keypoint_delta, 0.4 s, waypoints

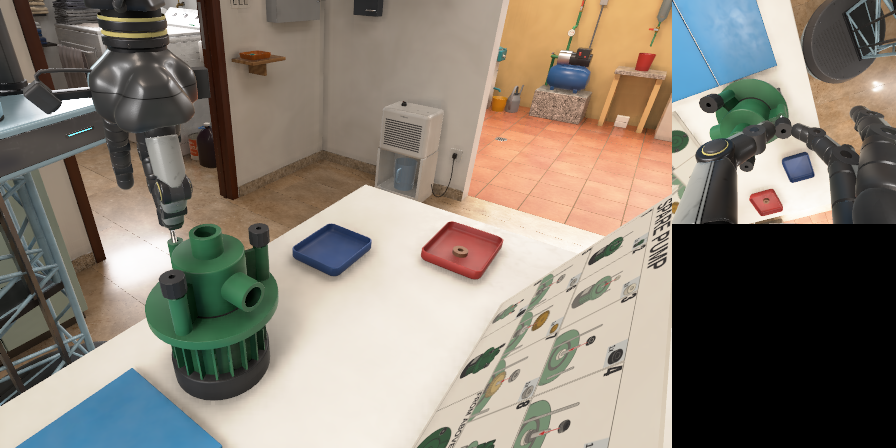R -197 239 446, -3 100 4, -54 -5 84, 20, tips 0 -23 175, 30 95 176, 0 20 177, -30 94 176. Base. Camera 467, 2 51 86, 100 -3 0

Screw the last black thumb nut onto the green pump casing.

R500506499493500513509502488t500513495i500500500m500480493r500500500 B500500500
